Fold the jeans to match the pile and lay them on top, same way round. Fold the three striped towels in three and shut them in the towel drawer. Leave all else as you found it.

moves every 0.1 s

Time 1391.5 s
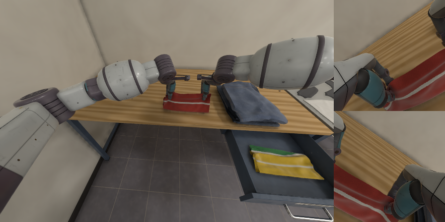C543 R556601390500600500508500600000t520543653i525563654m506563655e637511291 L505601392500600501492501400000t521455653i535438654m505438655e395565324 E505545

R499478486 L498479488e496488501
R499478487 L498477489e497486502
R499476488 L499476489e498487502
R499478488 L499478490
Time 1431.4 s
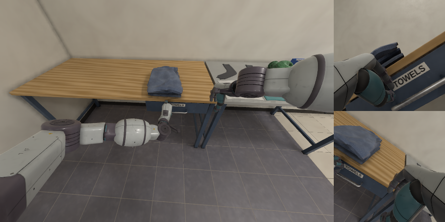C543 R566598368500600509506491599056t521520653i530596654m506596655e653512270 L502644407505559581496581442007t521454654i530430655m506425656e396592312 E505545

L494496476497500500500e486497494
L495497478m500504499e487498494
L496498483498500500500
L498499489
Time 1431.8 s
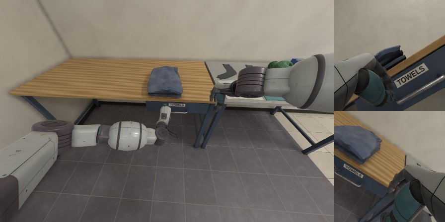C543 R566598368500600509506491599056t521520653i530596654m506596655e653512270 L500643398506561579496579439004t521454654i530430655m506430655e391591310 E505545

L499499495
hold
hold
R500500499i500501500 L497496496498500500500t500501500i500499500m500499500
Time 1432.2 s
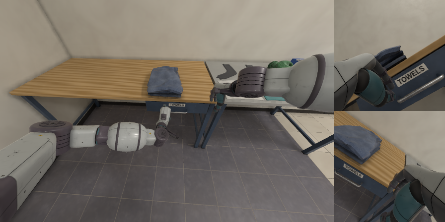C543 R566598368500600509506491599056t521520653i530596654m506596655e653512270 L500643396505562579496579438004t521454654i530430655m506430655e390591309 E505545

R500500498t500496500i500504500m500504499 L492490491495500500500t500504500i500495500m500496500
R500500496t500493500i500508500m500508499 L487483485493500501500t500508500i500492500m500492500
R499500495t500490500i500510500m500511500 L483480481491500501500t500510500i500490500m500490500e475479495
R499500495t500489500i500511500m500511500 L481479480489500501500t500511500i500489500m500489500e473476494
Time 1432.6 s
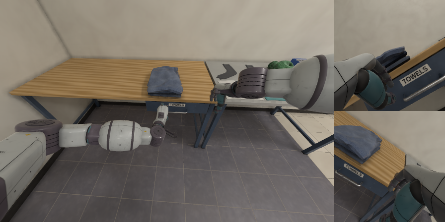C543 R566598367500600509506491599066t521515653i530602654m506602654e653512269 L496638391505567574495574433015t521460654i530424655m506424655e383585307 E505545

R500500496t500488500i500511500m500511500 L480479482489500501500t500511500i500489500m500489500e473476493
R500500496t500488500i500511500m500511500 L480478483489500501500t500512500i500489500m500489500e474476492
R500500497t500488500i500511500m500511500 L479478484489500501500t500512500i500489500m500489500e475475491
R500499497t500489500i500510500m500511500 L478478486489500501500t500512500i500489500m500489500e476474491
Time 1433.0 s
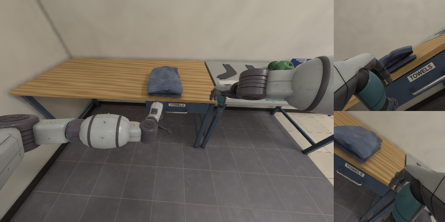C543 R565599365500600509506491599095t521501653i530616654m506616654e654512269 L487629383504578562495563422043t521473654i530410655m506410655e372575304 E505545

R500500497t500489499i500510500m500511500 L478479488489500501500t500512500i500489500m500489500e477475490
R500500498t500491498i500508499m500509500 L478478490489500501500t500511500i500489500m500489500e477475489
R500500499t500495499 L477478492489500501500t500511500i500489500m500489500e478472489
R500500498499500500500 L476479493490500501500t500511500i500489500m500489500
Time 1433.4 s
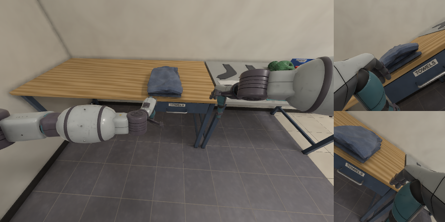C543 R565598364500600509506491599119t521487652i530627655m506629654e654512268 L477619377503588548494548413074t521489654i530395655m506395655e362564299 E505545

L475478493490500500500t500512500i500489500m500489500
R500500498 L475478493490500500500t500512500i500489500m500489500
L475478494490500501500t500511500i500490500m500489500
R500500499 L475479494490500501500t500510499i500493501m500489500e482475484
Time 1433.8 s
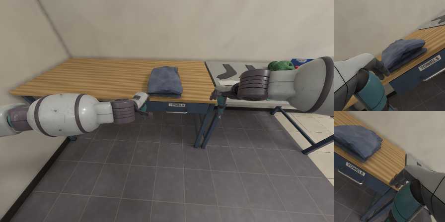C543 R565598363500600509506491599119t521486652i530625655m506630654e654512268 L466611374503594535493535407104t521504654i530380655m506381655e353555292 E505545

R500500499 L474478495491499501500t501509498i500491499m500489500e483474484
L473478496491499501500i500493498
L474479496491500501500
L478483497492500500500i500496499
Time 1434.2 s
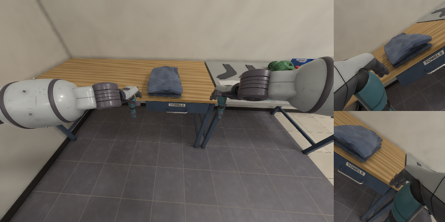C543 R565598363500600509506491599119t521486652i530625655m506630654e654512268 L455602371502597523494523403119t522513652i530375655m506370655e346545285 E505545

L484488498494500500500t500501500
R500500500 L491494499
hold
hold
